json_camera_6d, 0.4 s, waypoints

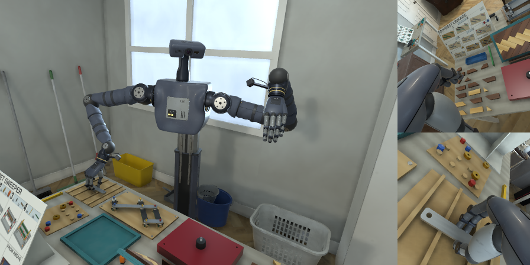R -555 295 1258, -6 95 30, -52 22 -82, 18, tips 15 31 124, 24 63 125, 6 64 125, -10 40 61, -21 40 55. L 249 4 852, -6 95 30, 27 -28 92, 96, tips 15 12 123, 21 -106 124, 4 -106 125, -13 -107 122, -28 -104 102. Base. Camera 718, 6 -95 -30
{"right": {"position": [-0.555, 0.295, 1.258], "rotation": [0.850, 0.209, -0.484, -0.523, 0.225, -0.822], "gripper": 0.018, "thumb": [0.015, 0.031, 0.124], "index": [0.024, 0.063, 0.125], "middle": [0.006, 0.064, 0.125], "ring": [-0.010, 0.040, 0.061], "little": [-0.021, 0.040, 0.055]}, "left": {"position": [0.249, 0.004, 0.852], "rotation": [-0.962, -0.136, 0.236, 0.266, -0.279, 0.923], "gripper": 0.096, "thumb": [0.015, 0.012, 0.123], "index": [0.021, -0.106, 0.124], "middle": [0.004, -0.106, 0.125], "ring": [-0.013, -0.107, 0.122], "little": [-0.028, -0.104, 0.102]}, "base": [0.000, 0.000, 0.000]}

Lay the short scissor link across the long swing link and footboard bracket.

{"right": {"position": [-0.552, 0.280, 1.253], "rotation": [0.849, 0.209, -0.485, -0.524, 0.224, -0.822], "gripper": 0.003, "thumb": [0.016, 0.042, 0.121], "index": [0.023, 0.058, 0.124], "middle": [0.006, 0.058, 0.123], "ring": [-0.010, 0.041, 0.057], "little": [-0.021, 0.040, 0.052]}, "left": {"position": [0.248, 0.004, 0.852], "rotation": [-0.962, -0.136, 0.236, 0.266, -0.278, 0.923], "gripper": 0.096, "thumb": [0.015, 0.012, 0.123], "index": [0.021, -0.106, 0.124], "middle": [0.004, -0.106, 0.125], "ring": [-0.013, -0.107, 0.122], "little": [-0.028, -0.104, 0.102]}, "base": [0.000, 0.000, 0.000]}
